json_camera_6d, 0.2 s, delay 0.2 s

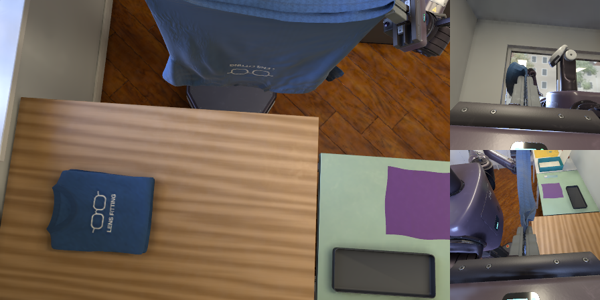R -145 -305 596, 79 13 59, -5 99 -14, 3. L 300 -276 635, -80 -12 -59, 5 -99 14, 3. Base. Camera 2074, 1 -14 -99
{"right": {"position": [-0.145, -0.305, 0.596], "rotation": [0.605, -0.082, -0.792, -0.053, 0.988, -0.143], "gripper": 0.003}, "left": {"position": [0.300, -0.276, 0.635], "rotation": [0.604, -0.085, -0.792, 0.047, -0.989, 0.141], "gripper": 0.003}, "base": [0.000, 0.000, 0.000]}

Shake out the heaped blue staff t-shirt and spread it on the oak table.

{"right": {"position": [-0.145, -0.305, 0.600], "rotation": [0.607, -0.082, -0.791, -0.052, 0.988, -0.143], "gripper": 0.000}, "left": {"position": [0.300, -0.277, 0.638], "rotation": [0.604, -0.085, -0.793, 0.047, -0.989, 0.142], "gripper": 0.004}, "base": [0.000, 0.000, 0.000]}
